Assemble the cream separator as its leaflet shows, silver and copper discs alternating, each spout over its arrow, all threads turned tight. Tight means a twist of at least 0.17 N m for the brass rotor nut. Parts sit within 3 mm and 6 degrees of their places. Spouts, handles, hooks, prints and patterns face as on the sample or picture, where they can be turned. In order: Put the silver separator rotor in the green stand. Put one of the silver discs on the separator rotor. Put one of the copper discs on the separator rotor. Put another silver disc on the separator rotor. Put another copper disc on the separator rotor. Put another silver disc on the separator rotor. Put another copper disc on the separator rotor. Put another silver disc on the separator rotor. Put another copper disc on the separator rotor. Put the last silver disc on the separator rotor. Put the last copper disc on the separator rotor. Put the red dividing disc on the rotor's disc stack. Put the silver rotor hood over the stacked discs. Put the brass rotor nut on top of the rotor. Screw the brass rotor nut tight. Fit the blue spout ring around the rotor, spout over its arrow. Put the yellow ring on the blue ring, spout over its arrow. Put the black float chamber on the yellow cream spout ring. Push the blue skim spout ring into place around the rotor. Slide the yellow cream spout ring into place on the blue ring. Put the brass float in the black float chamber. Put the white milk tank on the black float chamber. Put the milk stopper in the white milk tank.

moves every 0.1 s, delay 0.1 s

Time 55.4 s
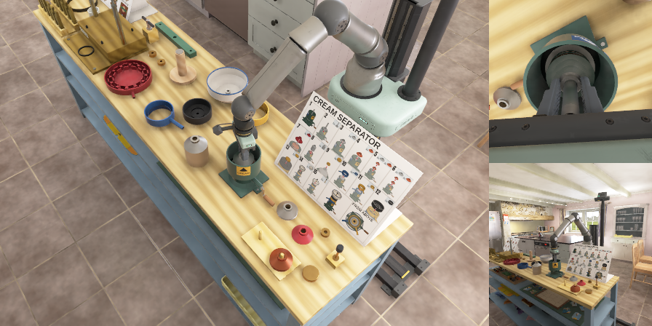C552 R498778470500600500468500595028e560666508

hold
hold
R500500500500500500513
hold
hold
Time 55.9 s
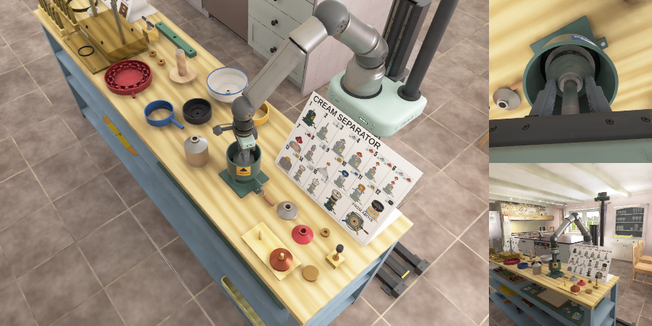C552 R498778470500600500468500595041e560666508

hold
R500495500
R500487500
R501473499
R501459497
